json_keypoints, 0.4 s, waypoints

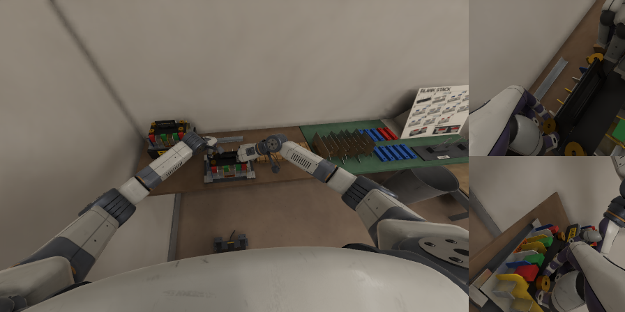R 570 -107 102, 42 6 -90, -10 100 2, 10, tips 13 29 124, 15 64 126, 7 44 71, -10 40 63, -21 39 57. L 629 44 103, 3 0 -100, -91 41 -2, 10, tips 16 -30 124, 15 -65 125, 7 -44 71, -10 -40 63, -21 -39 57. Base. Head -7 53. Camera 123 -7 745, 59 -7 -80, -12 -99 0
{"right": {"points": [518.6, -114.4, 210.7, 571.1, -122.3, 102.0, 568.1, -92.3, 102.6], "thumb": [13.3, 28.7, 124.4], "index": [15.4, 64.2, 125.5], "middle": [6.7, 43.6, 71.3], "ring": [-10.1, 39.7, 62.8], "little": [-21.0, 39.0, 56.8]}, "left": {"points": [625.6, 43.7, 223.1, 615.3, 49.7, 102.7, 642.2, 37.7, 103.5], "thumb": [16.5, -29.5, 123.7], "index": [15.1, -64.5, 124.9], "middle": [6.7, -43.6, 71.2], "ring": [-10.1, -39.8, 63.0], "little": [-21.0, -39.3, 56.9]}, "base": [0.0, 0.0, 0.000], "head": [-0.119, 0.930]}

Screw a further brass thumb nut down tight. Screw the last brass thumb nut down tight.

{"right": {"points": [523.6, -80.8, 211.3, 564.7, -114.4, 103.2, 575.1, -97.3, 103.7], "thumb": [16.8, 42.2, 120.6], "index": [17.3, 50.4, 121.6], "middle": [6.7, 43.7, 66.4], "ring": [-10.0, 40.8, 58.0], "little": [-20.4, 39.6, 53.7]}, "left": {"points": [627.4, 44.6, 223.1, 623.8, 51.7, 102.9, 633.3, 34.1, 103.3], "thumb": [16.0, -39.2, 121.1], "index": [17.0, -51.9, 121.1], "middle": [6.8, -43.7, 66.3], "ring": [-10.1, -39.8, 59.5], "little": [-20.9, -39.3, 54.2]}, "base": [-0.1, 0.0, 0.000]}
